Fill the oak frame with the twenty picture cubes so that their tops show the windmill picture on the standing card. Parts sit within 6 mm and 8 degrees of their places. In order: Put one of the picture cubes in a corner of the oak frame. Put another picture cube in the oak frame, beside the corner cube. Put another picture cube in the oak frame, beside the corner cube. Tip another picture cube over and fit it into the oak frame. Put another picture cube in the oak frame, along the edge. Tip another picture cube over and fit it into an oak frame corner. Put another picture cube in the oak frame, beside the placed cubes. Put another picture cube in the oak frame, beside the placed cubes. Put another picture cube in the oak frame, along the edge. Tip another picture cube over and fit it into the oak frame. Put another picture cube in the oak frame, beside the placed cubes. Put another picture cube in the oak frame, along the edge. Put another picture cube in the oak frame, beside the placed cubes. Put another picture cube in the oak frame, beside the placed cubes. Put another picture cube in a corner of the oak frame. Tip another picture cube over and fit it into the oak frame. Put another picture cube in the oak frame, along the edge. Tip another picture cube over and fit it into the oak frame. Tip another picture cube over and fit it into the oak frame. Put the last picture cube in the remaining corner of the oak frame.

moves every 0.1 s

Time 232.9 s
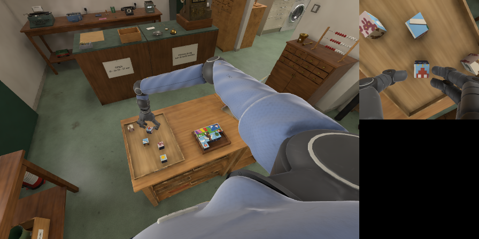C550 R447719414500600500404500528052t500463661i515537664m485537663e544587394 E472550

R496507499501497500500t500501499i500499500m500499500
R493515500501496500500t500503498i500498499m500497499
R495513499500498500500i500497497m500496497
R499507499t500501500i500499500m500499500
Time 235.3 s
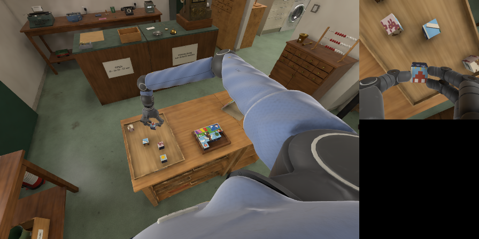C550 R457709413500600501402500519032t500472659i515527660m485527660e553580396 E472550

R555493493499492500500t500506497i500495498m500495498
R562498493499492500500t500507497e558492496
R563498493500492500500e556491494
R563498492500492499500e555492491
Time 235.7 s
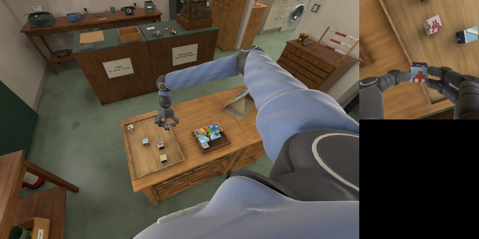C550 R481709411499600501400499508032t500472659i515527660m485527660e578576394 E472550

R562499492499492499500e555493488
R562499493499492500500e554490486
R562499493500492500500
R562498493500492499500
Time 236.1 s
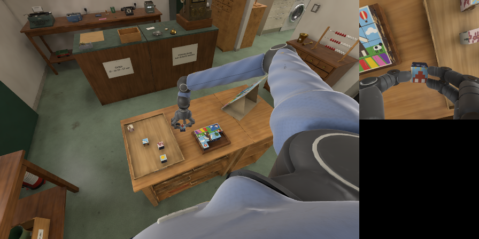C550 R512709408500600501400500493032t500472659i515527660m485527660e603571388 E472550

R564499493499492499500
R562499493499492500500
R562499492500491500500e551488473
R563498493500491500500e547487472
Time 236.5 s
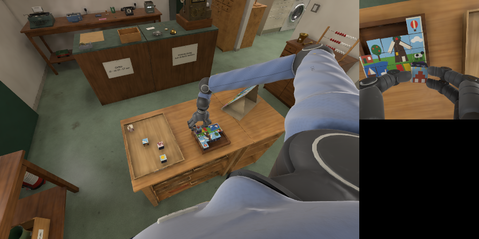C550 R540709405500600500402500480032t500472659i515527660m485527660e626567377 E472550

R562498493500492499500e545490470
R562498493500493499500e543491468
R561499493500493500500e541489467
R555499493500493500500
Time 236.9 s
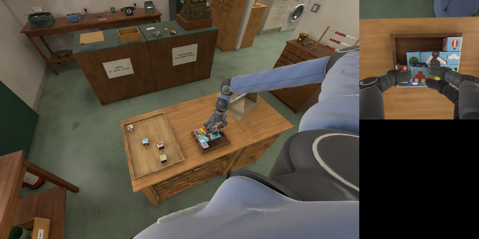C550 R565709403500600500405500470032t500472659i515527660m485527660e646561362 E472550

R545499495500494500500
R533500496500495499500
R520501497
R509501498
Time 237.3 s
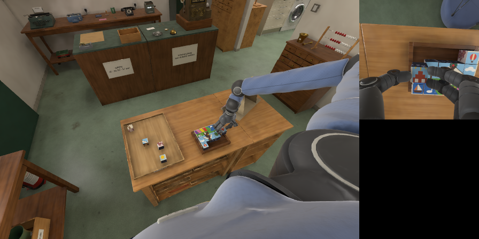C550 R580710402500600500407500463032t500472659i515527660m485527660e654559354 E472550

hold
R500499498500499500500
hold
hold
hold
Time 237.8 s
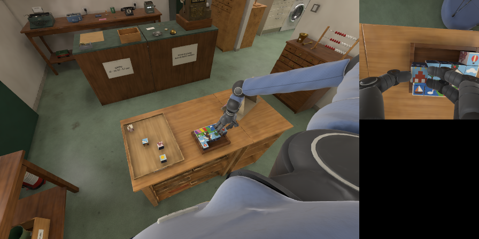C550 R581710401500600500408500462032t500472659i515527660m485527660e655559353 E472550

R501503498
R502508498
R501511498
R500512499
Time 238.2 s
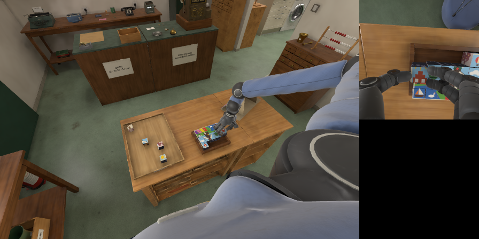C550 R581714401500600500408500462032t500472659i515527660m485527660e654561354 E472550

R498510499
R496506498
R496503498
R498503498
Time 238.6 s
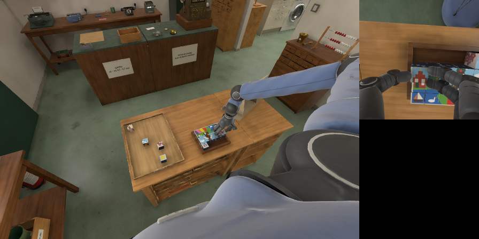C550 R580718401500600500408500462032t500472659i515527660m485527660e652562356 E472550

R500505499
R500507499
R499506500500500501500
R499503500
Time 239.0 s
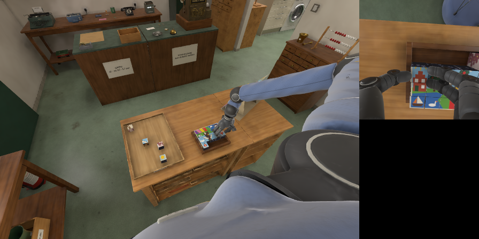C550 R580721401500600500407499462032t500472659i515527660m485527660e651564357 E472550

hold
R499499499
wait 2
Rt500504498i500497499m500497499
Rt500499500i500499500m500499500
Rt500498500i500502500m500502500
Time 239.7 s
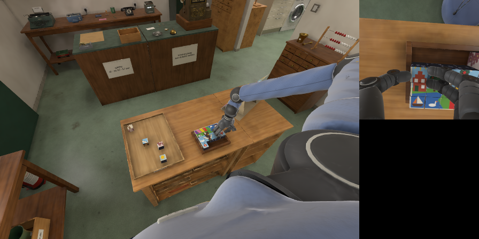C550 R580721401499600499408499462032t500472659i515526660m485526660e651564357 E472550

Rt500497500i500503500m500503500
Rt500496500i500505500m500505500
Rt500495500i500506501m500506501
Ri500507501m500507501
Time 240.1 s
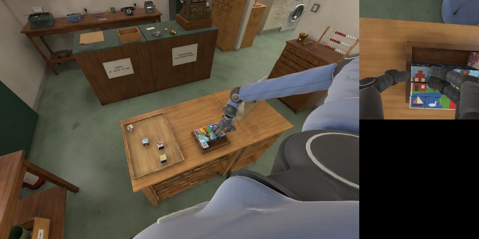C550 R580721402499600499408499462040t500467659i515530659m485530659e651564357 E472550

Ri500506501m500506501
Ri500505501m500505501
Ri500504501m500504501
hold
Ri500503502
R499496499i500502502m500502502
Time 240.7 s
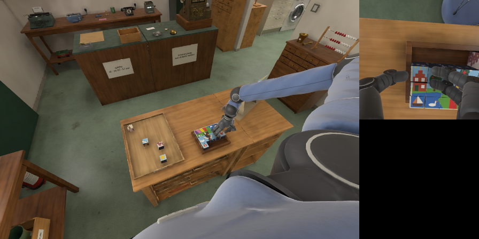C550 R580721402499600499408499462047t500465659i515535659m485535659e651564357 E472550

R499492499m500501502
R498486498i500498500m500498500e502494499
R496479498i500497499m500497499e503492498
R489478498i500497499m500497499e500494501
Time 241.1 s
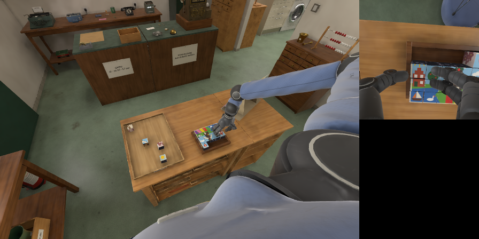C550 R579716401499600500408499462047t500465659i515535661m485535661e653561356 E472550

R477485496
R464492496i500499500
R452496494
R444498493500501499500
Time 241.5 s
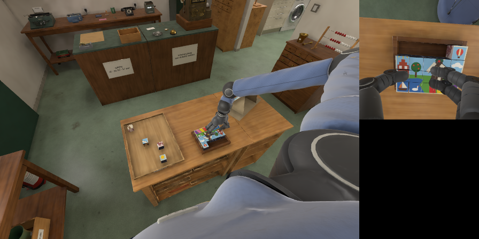C550 R564711400499600500407499462045t500466659i515533660m485533660e646563362 E472550

R439499493e460511532
R438498493e456510532
R437498492e457511529
R439499491500501500500e455512527
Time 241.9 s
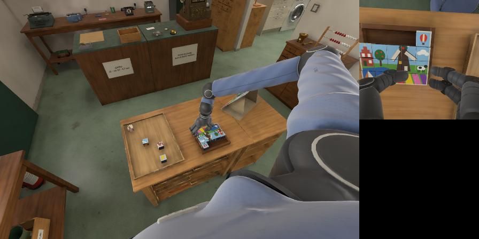C550 R538712397500600500407500463045t500465659i515533660m485533660e627567376 E472550

R438498492e452512526
R437498493e450512524
R437499492e448512522
R439499492500501500500e448512519
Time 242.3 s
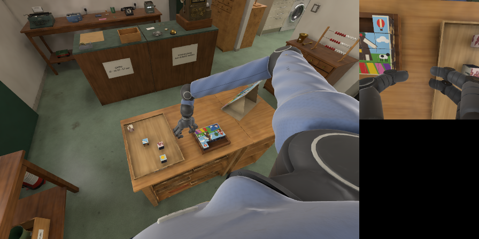C550 R510712394500600500407500464045t500465659i515533660m485533660e604573387 E472550

R439498493e446510517
R437498493e444509515
R439498492e446511511
R439499492500501500500e443510509
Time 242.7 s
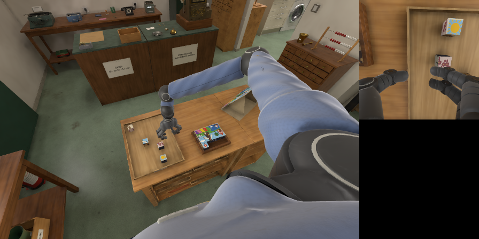C550 R483712391500600500406500465045t500465659i515533660m485533660e579577394 E472550

R439499492
R439501493
R441505493501501500500
R448509493e450513497
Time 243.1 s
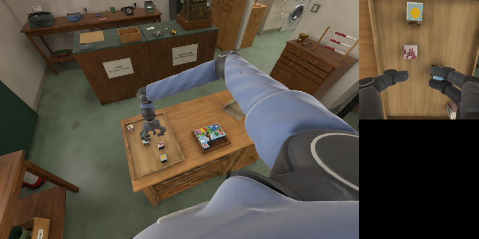C550 R459713389500600499406500466045t500465659i515533660m485533660e553582396 E472550

R458512494e459511496
R471512496e472509496
R484508498
R493503499
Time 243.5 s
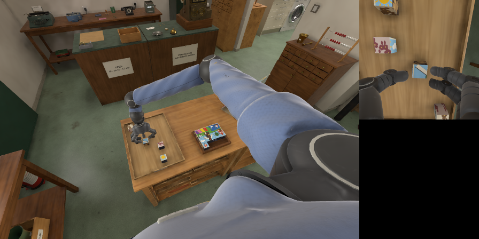C550 R443718387501600500406501467045t500465659i515533660m485533660e540585394 E472550

R498501498
R499500498
hold
hold
hold
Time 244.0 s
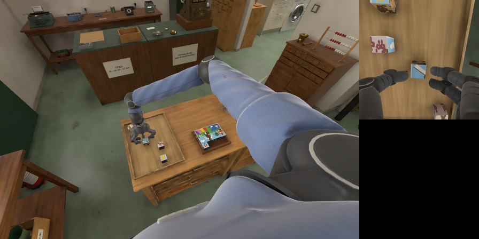C550 R442719387500600500406500466045t500465659i515533660m485533660e539586394 E472550

R500507499
R500514500
R500512500500500501500
R500506500
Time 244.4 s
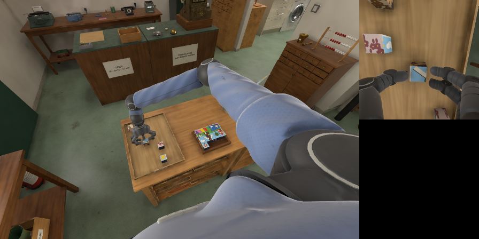C550 R442724387500600500406500466045t500465659i515533660m485533660e539589393 E472550

R501502499
R500500499
hold
hold
Rt500502500i500496500m500496500
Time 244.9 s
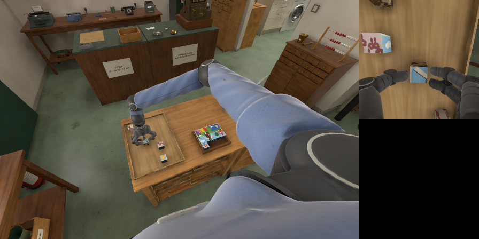C550 R442725387500600500406500466045t500465659i515533660m485533660e539589393 E472550

Rt500510500i500488500m500488500
Rt500512500i500488500m500488500
Rt500503499i500500499m500500499
Rt500503497i500501498m500501498
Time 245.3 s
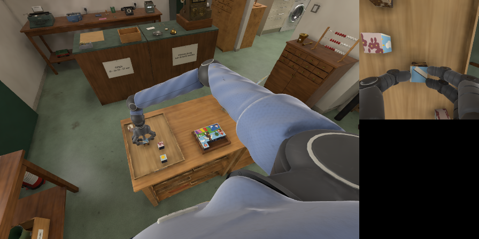C550 R442724388499600500406499466033t500471660i515526661m485526661e539589393 E472550

Rt500502497i500501498m500501498
Rt500503499i500498500m500498500
Ri500497500
R500498498
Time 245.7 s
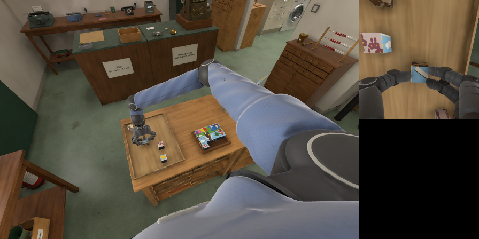C550 R442725387499600500406499466033t500472658i515527660m485527660e539589393 E472550

R500494498
R500488499t500503499m500498499
R503478499500502500500t500504499m500497499
R509470498500504499500
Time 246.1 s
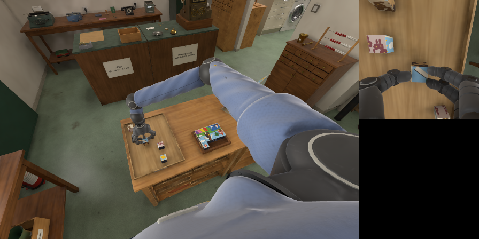C550 R443720387499600500405499468032t500472659i515527660m485527660e541587394 E472550

R519469498500507499500t500505498i500496499m500496499e521483506
R531475497500511500500e533486505
R544484496500516500500t500506497i500495498m500495498e545494502
R553492496500520500500e553500498
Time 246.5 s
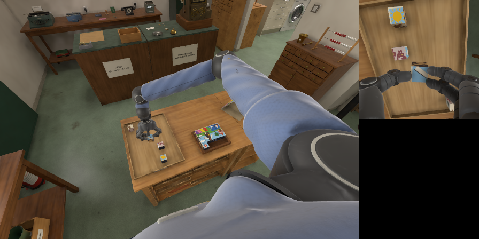C550 R456709386499600501401500484032t500472659i515527660m485527660e556581396 E472550

R559496496499522500500e558501495
R559498496499523500500e558501492
R560500495499523499500e559499490
R560499495499522499500e558498487
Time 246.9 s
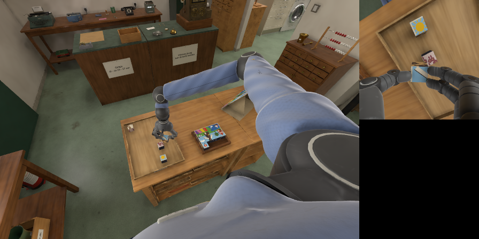C550 R482709385499600500402499519032t500472659i515527660m485527660e582581392 E472550

R560499496500523499500e560497484
R560499495500523500500e559495481
R559499495500522500500e558492479
R561499496500523500500
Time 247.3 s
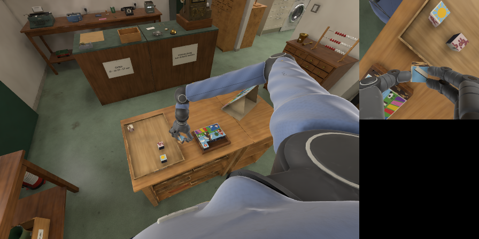C550 R509709384499600501415499552032t500472659i515527660m485527660e608578384 E472550

R560499495499523500500
R560499495499522499500
R559498496500522499500
R558499495500522500500e549484468
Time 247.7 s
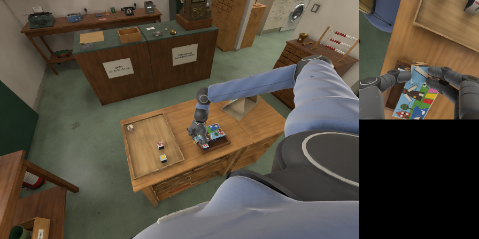C550 R536709382500600500438500579032t500472659i515527660m485527660e632574371 E472550

R551499496500519500500
R541499497500516500500
R530500497500511500500
R518501498500507500500
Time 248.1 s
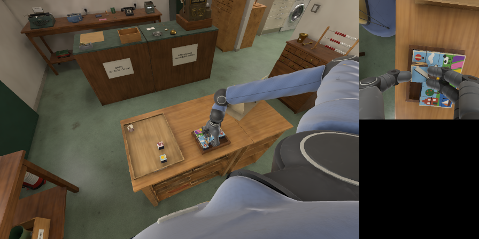C550 R554710381500600500459500591032t500472659i515527660m485527660e646569361 E472550

R509501499
hold
hold
R499499498
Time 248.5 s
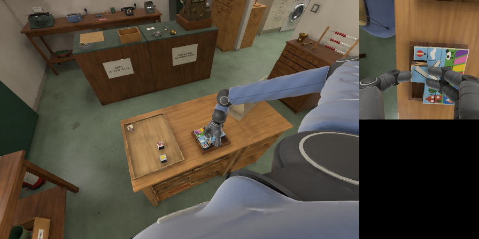C550 R557710381500600500462500593032t500472659i515527660m485527660e648568359 E472550

hold
hold
hold
R500503498501501500500
R501508497502501500500
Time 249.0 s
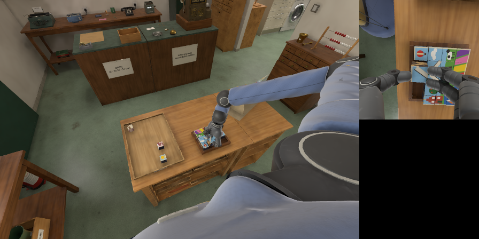C550 R557712381500600501463499593032t500472659i515527660m485527660e648569359 E472550

R501511497
R500512498
R498510500
R497506500
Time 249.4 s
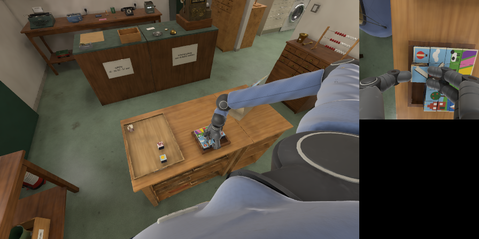C550 R557717381500600502463498593032t500472659i515527660m485527660e647571360 E472550

R499504500
R500503499
R500505499
R499507499
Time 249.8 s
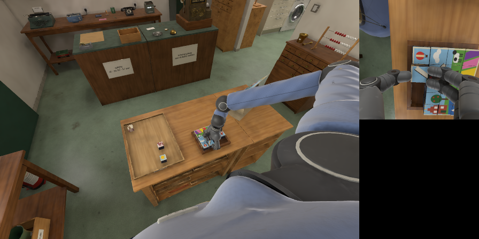C550 R557720381500600502463498593032t500472659i515527660m485527660e646573360 E472550

R498506498
R497502498
R498500498
hold
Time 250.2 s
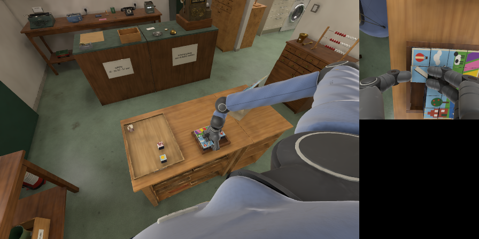C550 R556721381500600502463498593032t500472659i515527660m485527660e645574361 E472550

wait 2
R500500499500500500500
Rt500503499i500497499m500497499
Rt500501500i500500501m500500501
Rt500499500i500502500m500502500
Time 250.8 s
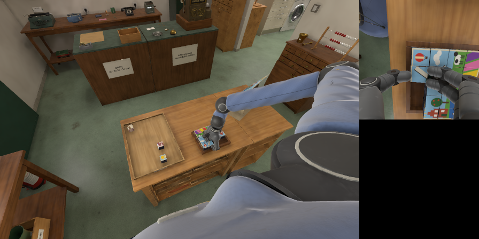C550 R556721381499600502463498593032t500472659i515526660m485526660e645574361 E472550

Rt500497499i500504500m500504500
Rt500495500i500505500m500505500
Rt500495500i500506501m500506501
Ri500506501m500506501
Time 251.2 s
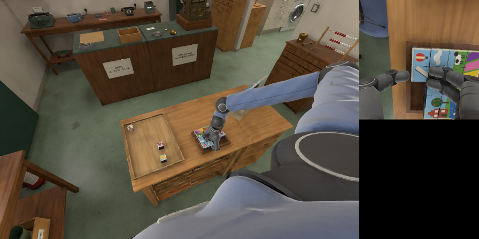C550 R556722381499600502463498593040t500467659i515530659m485530659e645574361 E472550

Ri500506502m500506502
R499499499i500506502m500506502
hold
hold
hold
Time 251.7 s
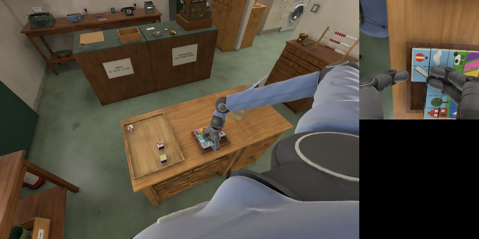C550 R556721381499600502463498593045t500466659i515534660m485534660e645574361 E472550

R500497499
R500493499
R498486499i500499500m500499500e502493500
R495478499i500498500m500497500e502490501
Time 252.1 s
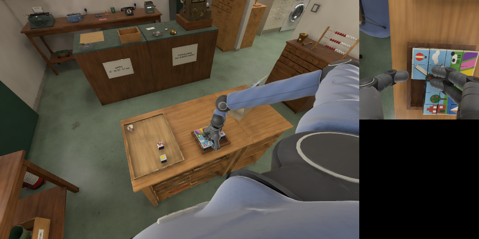C550 R556717381499600502463498593047t500466659i515535661m485535661e646572360 E472550

R488478502i500497499m500497499
R478485504
R465492507
R452496511
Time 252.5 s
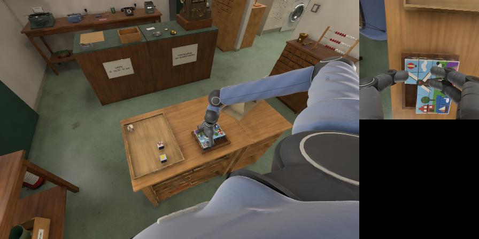C550 R544712384499600502463498593044t500466659i515533660m485533660e640572366 E472550

R445498514500499499500
R441499514e449513532
R439498514500499500500e447511530
R439498514500499500500e447512526
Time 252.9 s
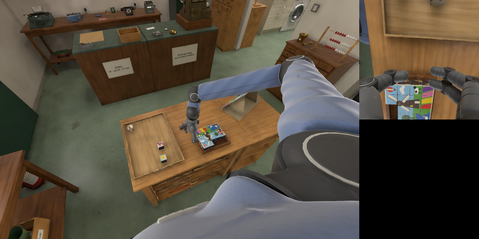C550 R518712391500600501462499592044t500466659i515533660m485533660e619578379 E472550

R440498513500499500500e446512523
R440498514500499500500e446509521
R439498515
R439498515501499500500
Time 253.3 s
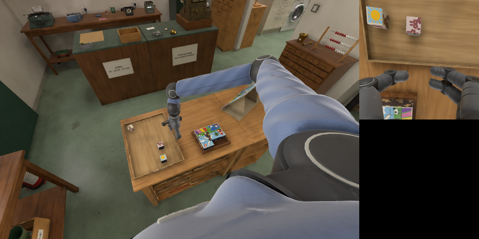C550 R494712397500600501461499592044t500466659i515533660m485533660e593583389 E472550

R440498513
R440498513500499500500e444507510
R439498514e442505508
R440498514501499500500e443504505
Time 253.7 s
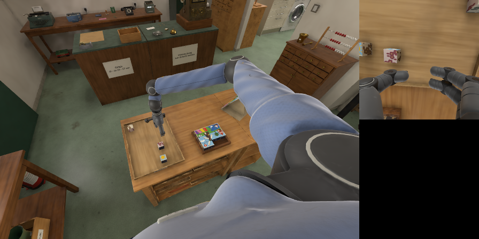C550 R464712404500600500459500591044t500466659i515533660m485533660e568586393 E472550

R441498514e441502503
R440498515501499500500
R440498514
R440498514501499501500
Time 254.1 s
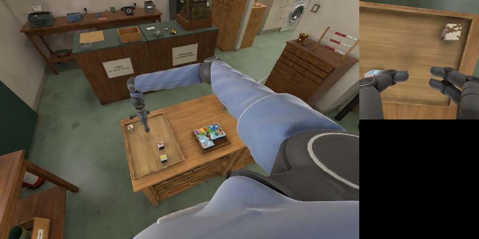C550 R438712411501600499458501591044t500466659i515533660m485533660e541587393 E472550

R441501514
R443505514e435503486
R449509512501499500500
R459512509
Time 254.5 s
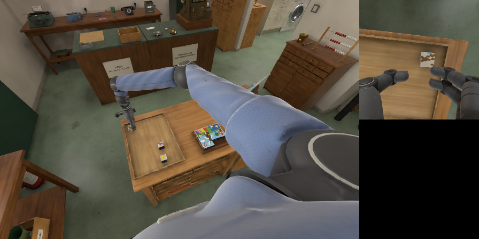C550 R414715417501600499457502590044t500466659i515533660m485533660e512588387 E472550

R473512506
R485508504
R494504502
hold
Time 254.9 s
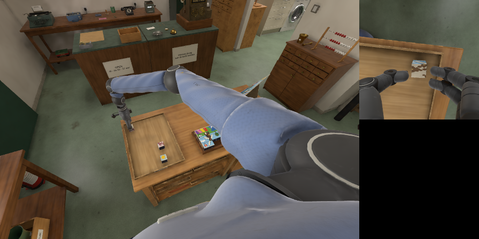C550 R408719419501600500457501590044t500466659i515533660m485533660e502590383 E472550

R499500498
hold
hold
hold
